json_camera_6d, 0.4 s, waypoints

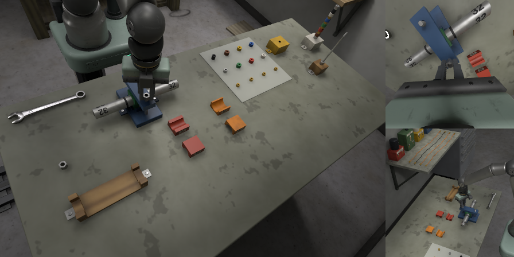R -130 -94 661, -16 53 83, 98 0 19, 16. Camera 631, 17 -53 -83
{"arm": {"position": [-0.130, -0.094, 0.661], "rotation": [-0.099, -0.849, 0.519, 0.982, 0.001, 0.189], "gripper": 0.016}}

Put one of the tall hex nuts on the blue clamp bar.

{"arm": {"position": [-0.131, -0.091, 0.664], "rotation": [-0.099, -0.849, 0.519, 0.982, 0.001, 0.189], "gripper": 0.012}}
